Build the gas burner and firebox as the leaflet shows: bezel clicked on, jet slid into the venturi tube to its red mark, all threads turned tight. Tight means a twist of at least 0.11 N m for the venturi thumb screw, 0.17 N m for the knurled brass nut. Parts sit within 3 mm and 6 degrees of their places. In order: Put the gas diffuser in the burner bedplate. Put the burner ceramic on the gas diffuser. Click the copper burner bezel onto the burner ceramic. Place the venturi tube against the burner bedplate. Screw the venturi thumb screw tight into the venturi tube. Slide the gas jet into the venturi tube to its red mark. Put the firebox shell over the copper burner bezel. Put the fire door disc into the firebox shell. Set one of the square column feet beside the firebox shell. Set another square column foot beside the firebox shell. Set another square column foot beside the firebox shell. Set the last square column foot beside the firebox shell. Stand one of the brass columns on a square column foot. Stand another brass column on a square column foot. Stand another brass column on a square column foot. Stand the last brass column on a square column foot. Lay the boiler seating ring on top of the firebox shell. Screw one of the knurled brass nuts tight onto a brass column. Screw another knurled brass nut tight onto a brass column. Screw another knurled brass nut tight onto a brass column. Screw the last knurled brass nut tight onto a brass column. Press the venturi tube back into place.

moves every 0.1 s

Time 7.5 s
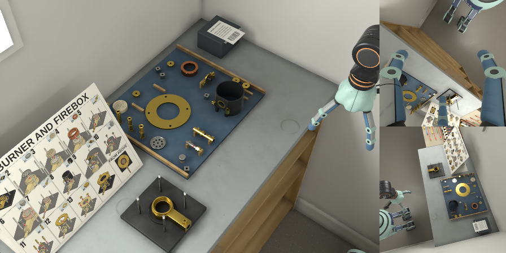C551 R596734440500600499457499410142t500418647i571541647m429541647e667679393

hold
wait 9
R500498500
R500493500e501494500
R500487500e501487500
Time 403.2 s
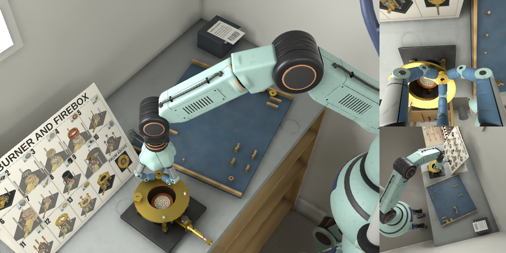C551 R479780433501600499595499530019t500482632i515509632m485509632e554676436

Ri494494495
hold
Rt500505498i495496497m504496497
Rt500502499i498499499m502499499
Rt500499500i501501500m499501500
Rt500497500i503502500m497502500
hold
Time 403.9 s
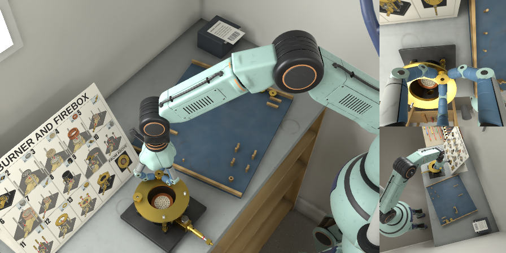C551 R479780433501600499596500529024t500480632i517510632m483510632e554676436

hold
R500500500500496500500t500499500
R500500500500475500500
R500500500500453500500i501500501m499500501
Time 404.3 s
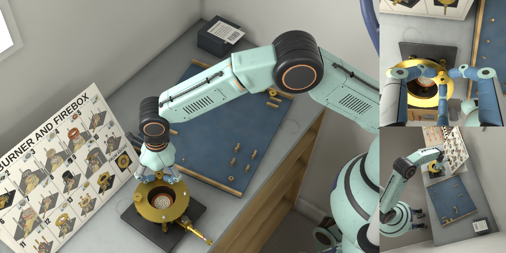C551 R479780433501600499585500553026t500479632i518511632m482511632e554676436

R500500500500444501500
R500500500500442501500
R500500500500442500500
R500500500500443500500
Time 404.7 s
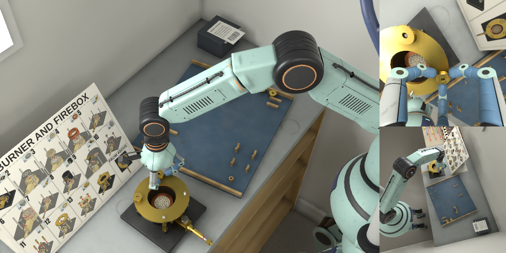C551 R479780433501600499513501599027t500478632i519511633m481511633e554676436

R500500500500443500500
R500500500500441501500
R500500500500442501500
R500499500500442500500
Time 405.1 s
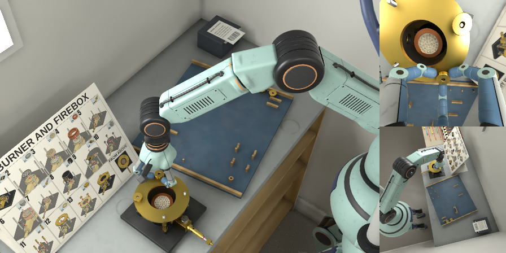C551 R479780433500600499430501572027t500478632i519511633m481511633e555676436

R500500500500441500500
R500501500500443500500
R500500500500442500500
R500500500500442500500
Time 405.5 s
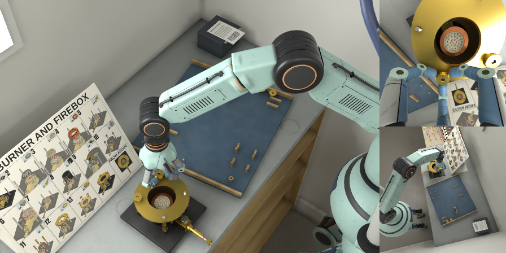C551 R479780433501600499400501491027t500478632i519511633m481511633e554676436

R500500500500442500500
R500500500500443500500
R500500500500441501500
R500500500500442501500
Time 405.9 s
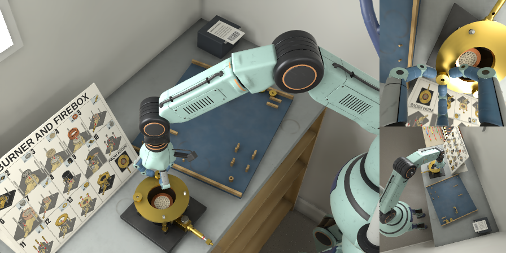C551 R479780433500600499445499417027t500478632i519511633m481511633e555676436

R500500500500442500500
R500500500500443500500
R500500500500442500500
R500500500500442501500
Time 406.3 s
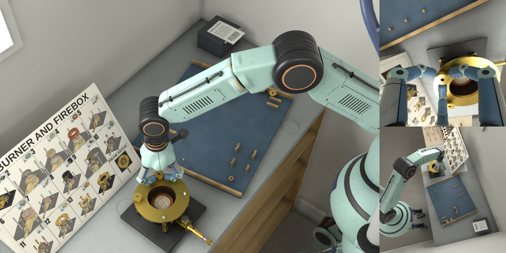C551 R479780433501600499529498404027t500478632i519511633m481511633e554676436

R500500500500441501500
R500500500501442501500
R500500500501442500500
R500500500500445500500t500505500i496498500m504498500
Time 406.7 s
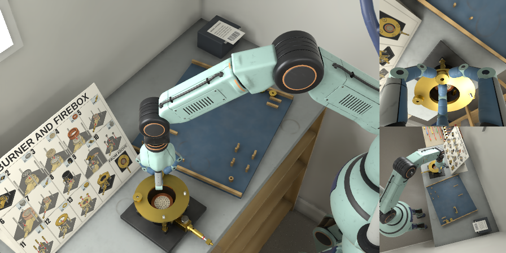C551 R479780433501600499593499463027t500479632i519511633m482511633e554676436

R500500500500467500500
Ri496498500m504498500
Rt500500499i498499498m502499498
R500500499500500500500t500503497i495497496m505497496
hold
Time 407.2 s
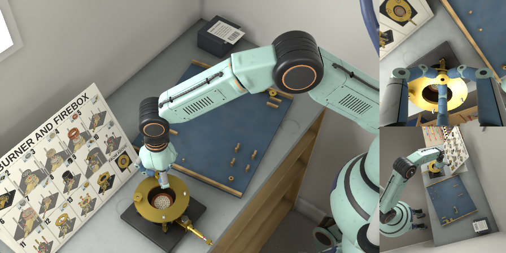C551 R479780433501600499598499481021t500481632i516509632m485509632e554676436

R500500500500504500500t500505498i494496497m506497497
R500499500500525500500t500505498i493496496m506496497
R500499500500547500500i494497497m505497497
R500499500500556500500i493497496m505496497
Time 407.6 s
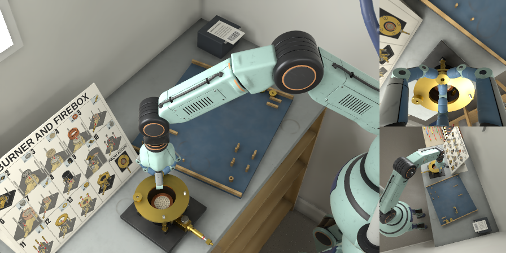C551 R479780433501600499584499446020t500482632i516508632m485509632e554676436

R500499500500558500500m506495496
R500500500500558500500t500506497i492496495m507495495
R500500500500558500500i491496495
R500499500500558500500
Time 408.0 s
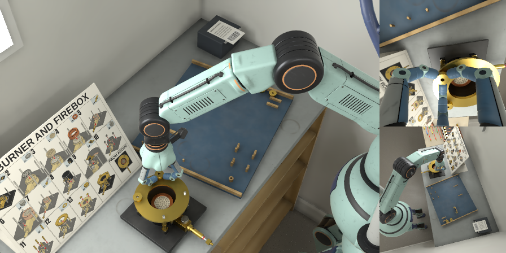C551 R479781433500600499512499401019t500482632i515508632m485509632e554676436

R500499500500559500500
R500500500499559500500
R500500500499558500500
R500499500500559499500
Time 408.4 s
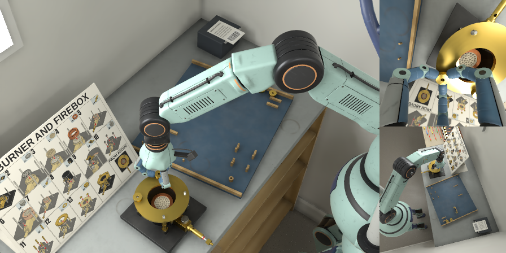C551 R479781433500600499430499429019t500482632i515508632m485509632e555676436

R500500500500558499500
R501500500500558500500
R501499500500558500500
R500500500500558500500
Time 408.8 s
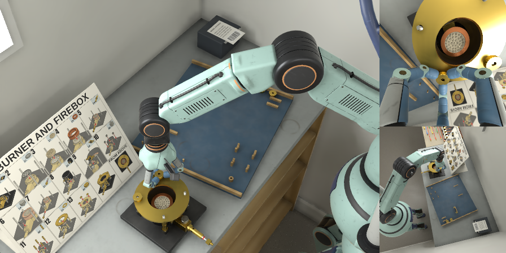C551 R479781433501600499400501510019t500483632i515508632m485509632e554676436

R500500500500558500500m507494495
R501499500499558500500
R501500500499558500500
R501500500500558500500
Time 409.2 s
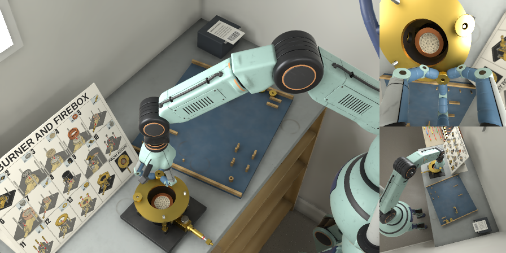C551 R479781433501600499436501577019t500483632i515508632m485509632e554676436

R501500500500559500500
R501500500500558499500
R501500500500557499500
R501500500500558500500
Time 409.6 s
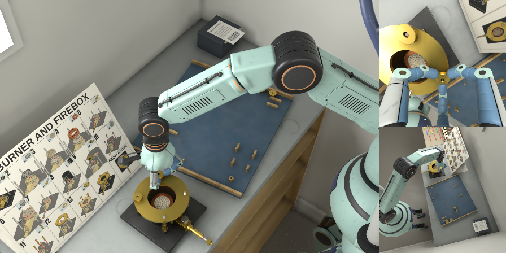C551 R479781433501600499530501595019t500483632i515508632m485509632e554677436

R501500499500559500500
R501500499500558500500
R501500499500553500500
R501500499500534500500
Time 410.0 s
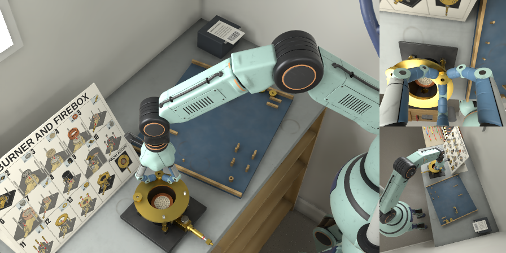C551 R479781433500600499588500547019t500482632i515508632m485509632e554676436

hold
R500500499500502500500
hold
hold
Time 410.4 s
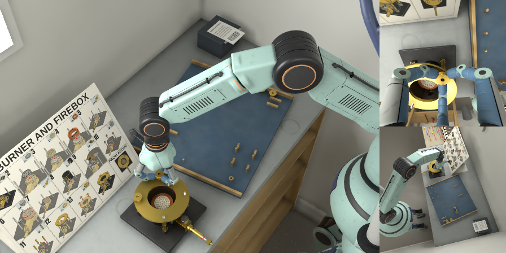C551 R479781433500600499596500528019t500482632i515508632m485509632e554676436

Rt500504497i493498496m505495496
Rt500501499i497499499m502498499
Rt500499500i501500500m499501500
Rt500497500i503501500m497502500
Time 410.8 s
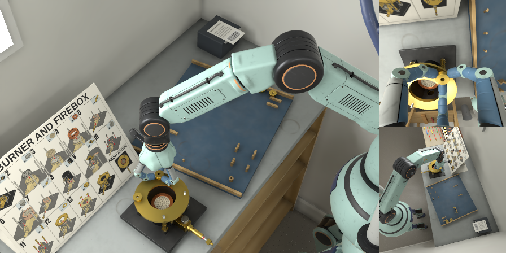C551 R479781433500600499596500529021t500481632i516509633m485509632e554676436

Rt500497500i503502500
R500500500
hold
Rm499500500
R500500500500496500500
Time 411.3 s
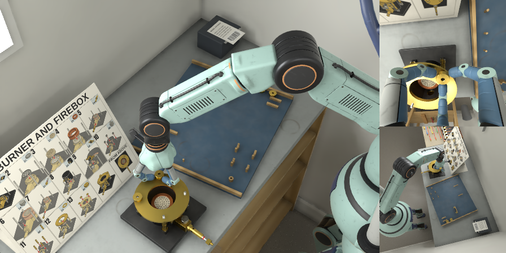C551 R479781433500600499596500529027t500478632i519510633m482511632e554676436

R500500500500475500500
R500500500500453500500
R500500500500443500500
R500500500500443500500
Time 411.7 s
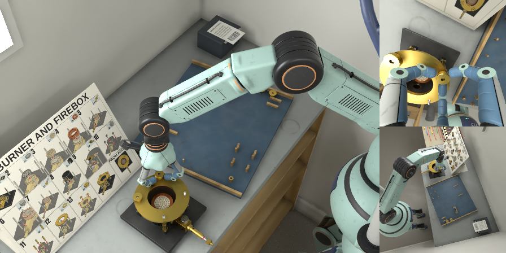C551 R479781433501600499563500578027t500478632i519511633m482510632e554677436

R500500500500443500500
R500500500500441501500
R500500500500441501500
R501500500500442500500
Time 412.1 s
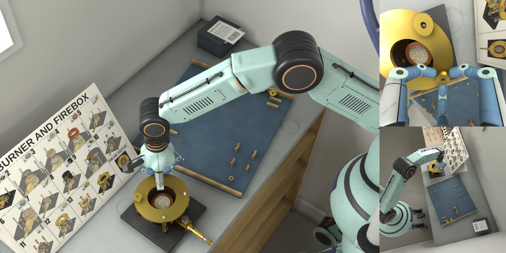C551 R479781433500600499479501598027t500478632i519511633m481510632e554676436

R500500500500442500500
R500500500500443500500
R500500500500442500500
R500500500500442500500
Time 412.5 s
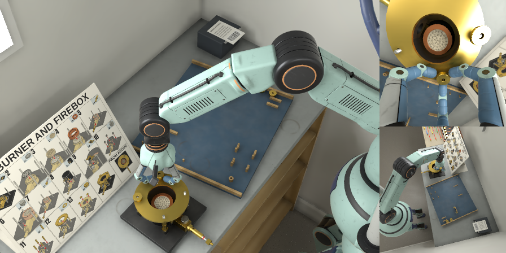C551 R479781433501600499411501546027t500478632i519511633m481510632e554676436

R500500500500441500500
R500500500500442500500
R500500500500442500500
R500500500500442500500
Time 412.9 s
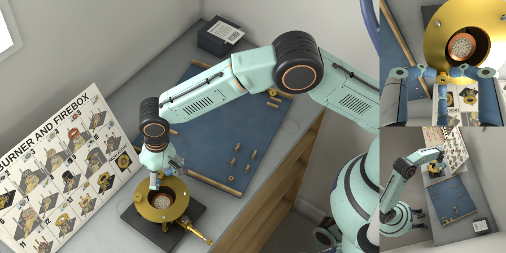C551 R479781433501600499409500459027t500478632i519511633m481510632e554676436

R500500500500442501500
R500500500500441501500
R500500500500442500500
R500500500500441500500
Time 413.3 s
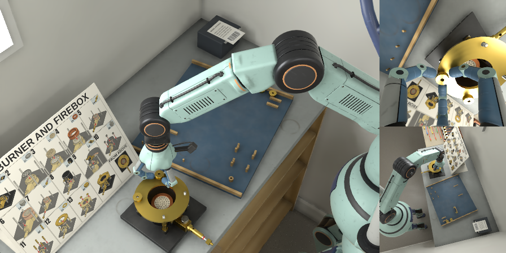C551 R479781433501600499474499404027t500478632i519511633m481510632e554676436

R500500500500441500500
R500500500500442500500
R500500500500442501500
R500500500500442501500
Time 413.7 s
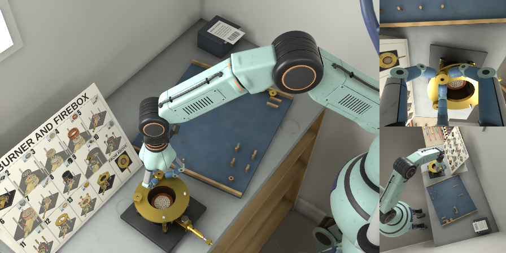C551 R479781433501600499559499419027t500478632i519511633m481510632e554676436

R500500500500442500500
R500500500500445500500t500505501i495498500m504498501
R500500500500466501500
R500500500500488501500t500505500m504498500
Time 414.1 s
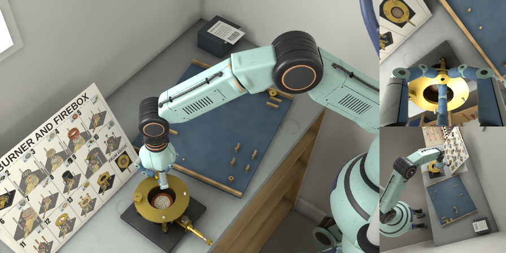C551 R479781433501600499598499479022t500481633i516510633m484509633e554676436

Rt500501498i498499498m502499498
Rt500503496i495497495m505497495
Rt500505495i492495493m508496493
R500499500500505500500i493495495m507496495
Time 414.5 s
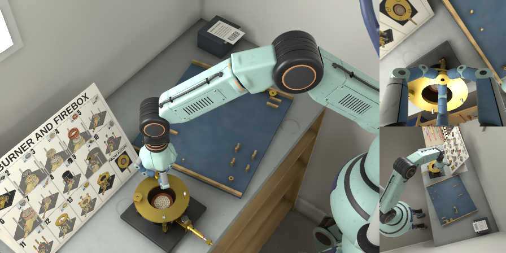C551 R479781433500600499598499481020t500482632i515509631m485508631e554676436

R500499500500525500500t500505497m507497496
R500499500500547500500
R500499500500556499500
R501499500500558499500
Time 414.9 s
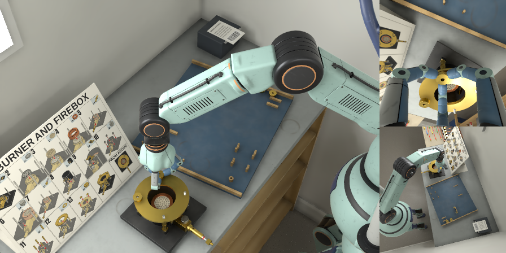C551 R479781433501600499571499430019t500482632i515508631m485509631e554677436

R501499500500559500500
R501499500500558500500
R501499500500558499500
R501499500500559499500
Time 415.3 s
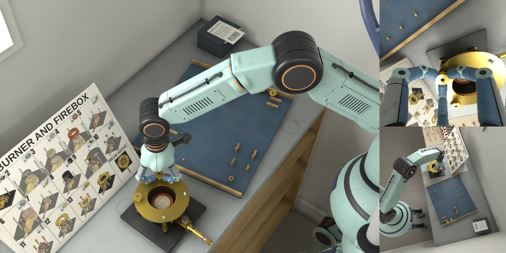C551 R479781433501600499490499400019t500482632i515508631m485509631e554677436

R501499500500559500500
R501499500500559500500
R501499500500558500500
R501499499500558500500
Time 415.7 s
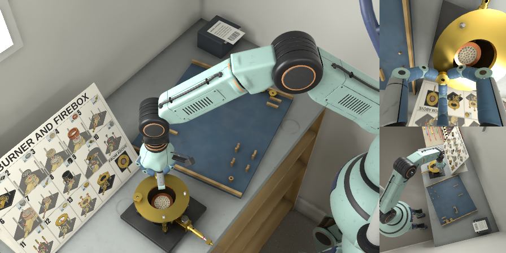C551 R479781433501600499416500446019t500482631i515508632m485509632e554677436

R501499499500558500500
R501499499500557500500
R501499499500558500500m506495496
R500499499499558500500
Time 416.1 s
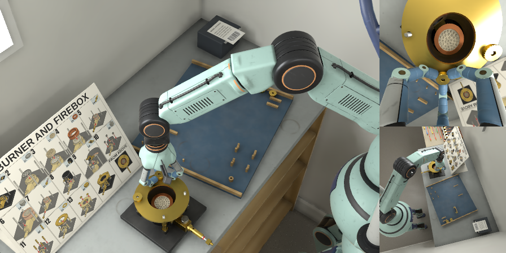C551 R479781433501600500405501531019t500482631i515508632m485509632e554677436

R500499499499558500500
R501499499500558500500
R500499499500558500500
R500499499500558500500
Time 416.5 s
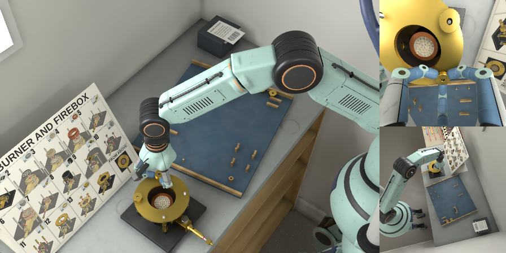C551 R479781433501600499465501594019t500482631i515509632m485508632e554677436

R500499499500557500500
R500499499500557500500
R500499500500559500500
R500499500500558500500
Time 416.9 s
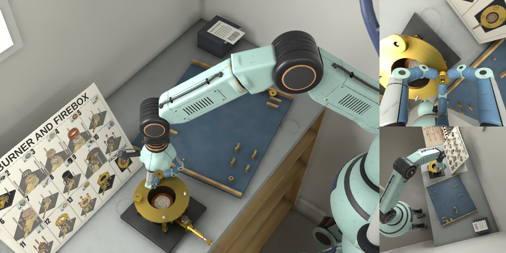C551 R479781433501600499551501586019t500482631i515508632m485508632e554676436

R500499500500558500500
R500499500500555500500
R500499500500534500500
R500499500500512500500
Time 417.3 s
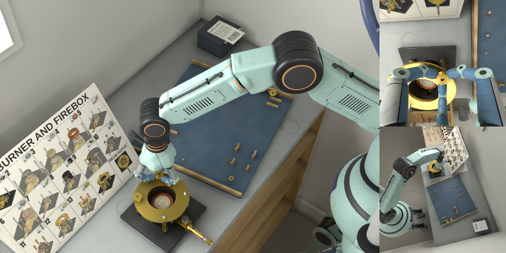C551 R479781433500600499595500531019t500482632i515508632m485508632e554676436

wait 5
R500498500
hold
hold
R500499500500499500500t500503498i495497496m505497497
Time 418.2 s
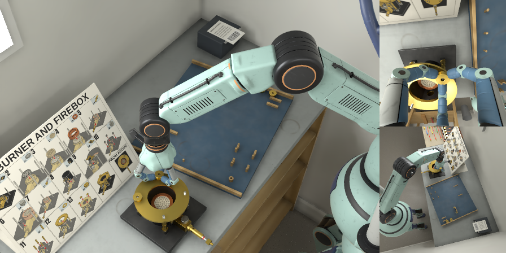C551 R479781433500600499596500529019t500482632i515508632m485508632e554676436

R500499500500495500500t500501499i498499499m502499499
R500498500500475500500t500499500i501500500m499500500
R500499500500453500500t500497500i503501500m497502500
R500500500500444500500
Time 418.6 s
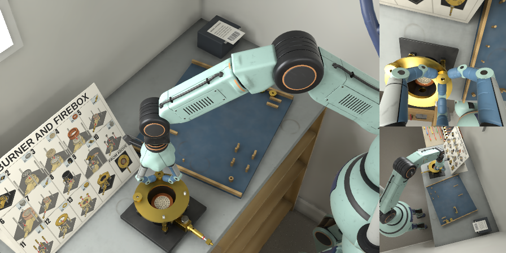C551 R479781433500600499578500563023t500480632i517510632m483508632e554676436

R500500500500443500500
R500500500500442500500
R501500500500441500500i500501500
R501500500500442500500t500500501
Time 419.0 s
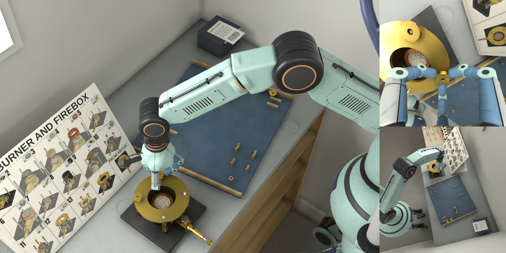C551 R479781433501600499512501599026t500479632i518510632m482510632e554676436

R500500500500442500500i500501501
R500500500500442500500m499501501
R500501500500443500500i501500500
R500500500500442500500
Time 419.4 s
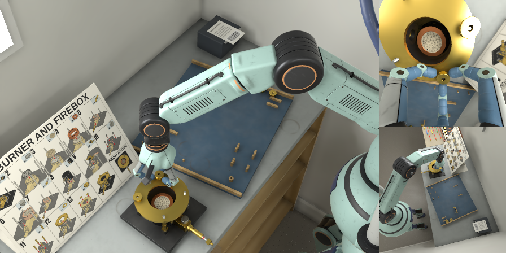C551 R479781433501600499423501564027t500479633i519511633m481511633e554676436

R500500500500442500500t500499500
R500500500500442500500
R500500500500442500500
R500500500500442500500
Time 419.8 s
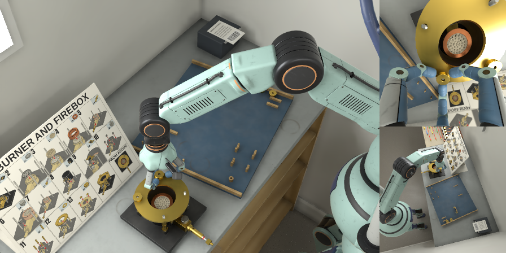C551 R479781433501600499402501480028t500478633i519511632m481511633e554676436

R500500500500442500500
R500500500500442500500
R500500500500442500500
R500500500500443500500
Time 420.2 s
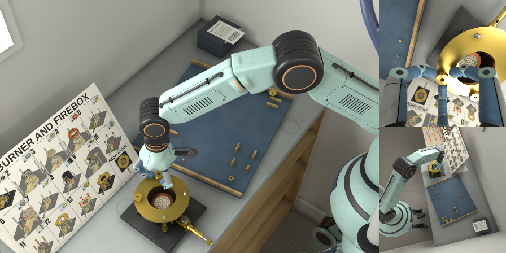C551 R479781433501600499454500411028t500478633i519511632m481511633e554676436

R500500500500442500500
R500500500500441500500
R500500500500441501500
R500500500500442501500
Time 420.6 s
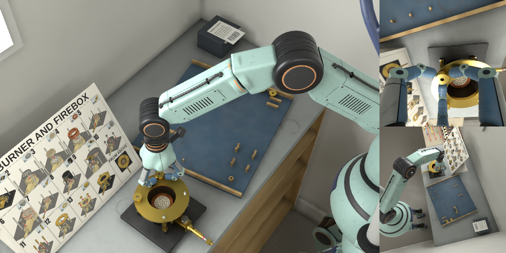C551 R479781433501600499530499405028t500478633i519511632m481511633e554676436

R500500500500443500500
R500500500500443500500
R500500500500446500500t500505500i496498501m505497500
R500500500500467500500
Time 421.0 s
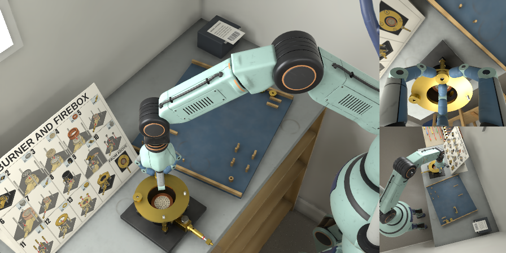C551 R479781433501600499596499471027t500479633i519510632m482510633e554676436

R500500500500489500500t500505500i496498500
Rt500499500i495497500m501500500
Rt500504497i493496495m507496495
R500500500t500509494i488493490m514492490
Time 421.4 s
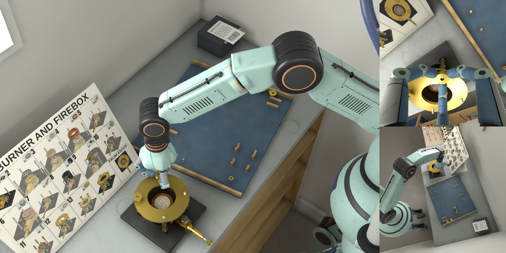C551 R479781433501600499598499481020t500481633i515509633m484509633e554677436

Rt500510494i488493490m514492490
Ri489493492m512493492
Rt500508495
hold
Rm511492492
R500499500500503500500
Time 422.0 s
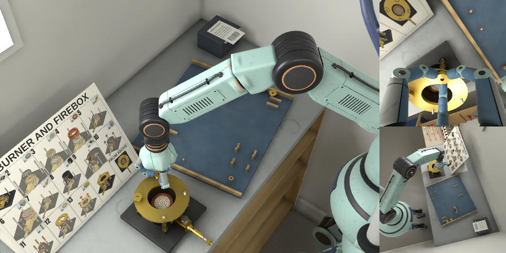C551 R479781433501600499598499480018t500482632i514508632m486509632e554677436

R500499500500520500500
R500499500500538500500
R500499500500546500500t500509494m511492491
R500499500500547500500t500510493i487492490m513491489
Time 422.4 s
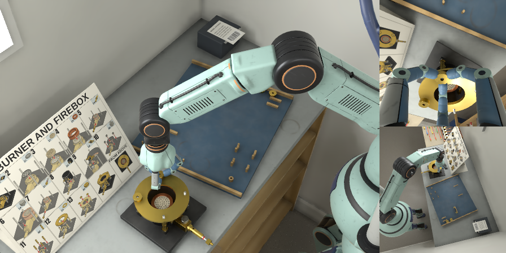C551 R479781432501600499572499431018t500482632i514508632m486509632e554676436

R500499500500547500500t500512493i486491489m514490488
R500499501500548500500i485490488m515489488
R500499501500547500500
R500499501500548499500t500512492
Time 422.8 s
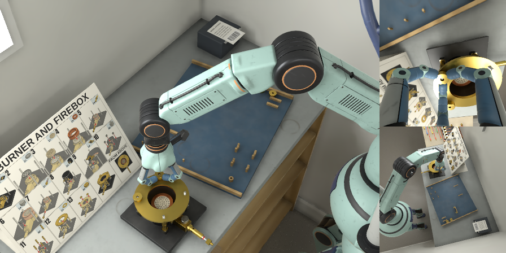C551 R479781432500600499517499401018t500482632i514508632m486508632e554676436

R501499501500547499500
R501499501500546500500
R501499501500547500500
R501499501499548500500
